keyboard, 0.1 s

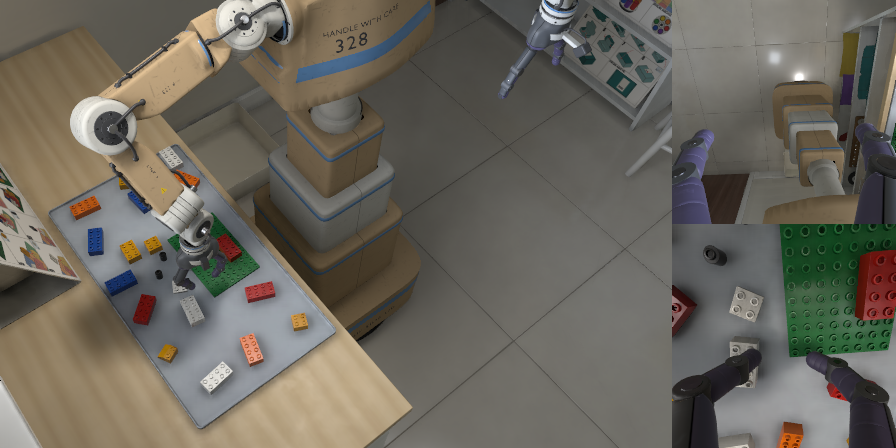R -210 1392 748, 1 100 0, 84 -1 55, 41, tips 0 -29 146, 0 28 147. L 428 961 973, 0 100 0, -78 0 -62, 126, tips 0 75 146, 0 -74 147. Base. Camera 1458, 5 84 54, 100 -6 0

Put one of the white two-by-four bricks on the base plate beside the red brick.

R> a5 f4 s14 e1 x1
